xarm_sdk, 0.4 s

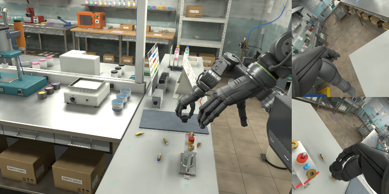R 485 -164 212, 0 -1 -100, 98 18 0, 27, tips 12 19 105, 20 58 106, 5 58 106, -9 35 51, -18 33 47. L 486 300 455, 0 0 -100, -100 0 0, 81, tips 13 10 103, 18 -89 104, 3 -90 105, -11 -90 102, -24 -88 86. Base. Camera 665 771 719, 0 -91 -41, -100 -3 5
right.set_servo_cartesian([485.5, -163.6, 212.1, -179.8, 0.6, 100.1])
right.set_gripper_position(280)
right.move_thumb(12.4, 18.6, 105.0)
right.move_index(19.7, 57.5, 105.6)
right.move_middle(4.9, 57.8, 105.8)
right.move_ring(-8.5, 34.6, 51.2)
right.move_little(-18.1, 33.3, 46.7)
left.set_servo_cartesian([486.1, 299.6, 455.1, 179.9, 0.1, -90.0])
left.set_gripper_position(850)
left.move_thumb(12.6, 10.4, 103.3)
left.move_index(17.7, -89.0, 104.3)
left.move_middle(3.3, -89.5, 105.2)
left.move_ring(-10.5, -90.1, 102.1)
left.move_little(-23.7, -87.9, 85.7)
base.move(0.0, 0.0, 0.0)

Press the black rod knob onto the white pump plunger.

right.set_servo_cartesian([461.8, -84.5, 224.5, -179.8, 0.2, 90.6])
right.set_gripper_position(123)
right.move_thumb(12.7, 25.3, 104.1)
right.move_index(19.2, 54.1, 104.9)
right.move_middle(4.9, 54.5, 104.9)
right.move_ring(-8.7, 33.9, 51.8)
right.move_little(-17.8, 33.3, 46.7)
left.set_servo_cartesian([486.0, 300.7, 454.8, 179.9, 0.0, -90.0])
base.move(0.1, -0.1, 0.0)
